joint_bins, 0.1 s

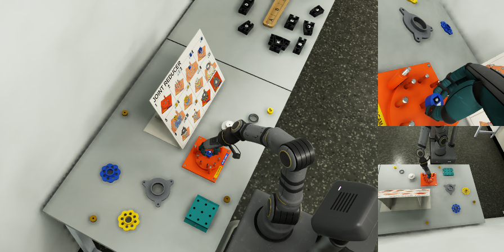R joints 67 12 32 127 51 33 -103, 402 -139 59, 0 -1 -100, 92 40 0, 20, tips 13 22 105, 18 54 105, 4 54 105. Torso joints 534. Base. Camera 178 617 1598, 20 -47 -86, -89 -46 4

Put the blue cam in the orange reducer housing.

128 129 128 128 129 127 126 16 128 128 128 128 128 128 128 128 128 128 128 128 128
